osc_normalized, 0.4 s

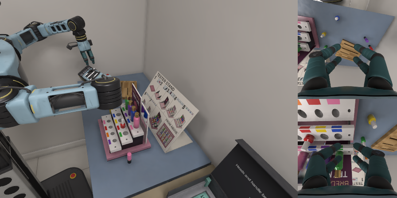R 466 -61 174, 48 -12 -87, 24 97 0, 27, tips 18 -22 131, 19 22 131, -19 22 131, -19 -22 131. L 454 220 311, 15 -2 -99, 10 100 0, 30, tips 18 23 131, 19 -23 131, -19 -23 131, -19 23 131. Base. Camera 168 -742 767, 50 61 -61, 80 -59 7

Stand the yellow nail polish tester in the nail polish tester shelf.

[0.067, 0.452, -0.269, 0.000, 0.075, 0.010, 0.51, 0.000, 0.000, 0.000, 0.000, 0.000, 0.000, 0.000, 0.000, 0.000, 0.000, 0.000, 0.000, -0.002, 0.005, 0.000, 0.000, 0.000, 0.000, 0.46, 0.000, 0.000, 0.000, 0.000, 0.000, 0.000, 0.000, 0.000, 0.000, 0.000, 0.000, 0.000, 0.000, 0.000, 0.000]
